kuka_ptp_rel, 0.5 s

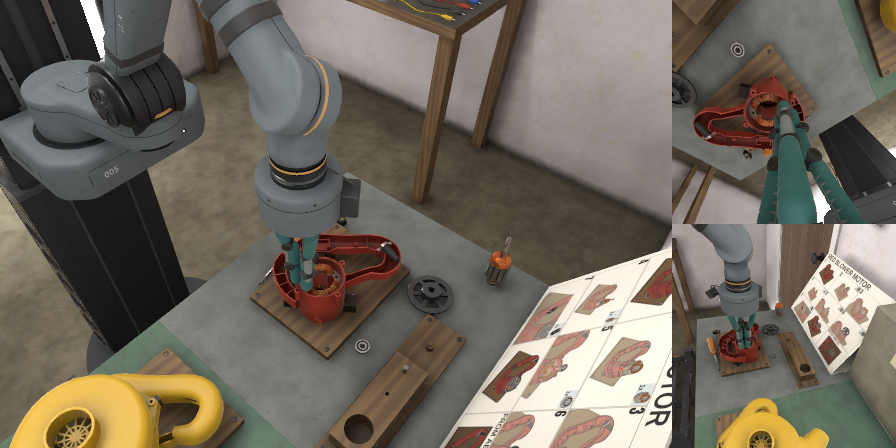R joints -13 12 18 118 -13 52 -18, 521 39 99, -1 1 -100, 8 -100 -1, 6. Torso joints 746. Camera 825 -267 670, -43 53 -73, 77 64 2

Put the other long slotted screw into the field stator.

GRIP(16.1)
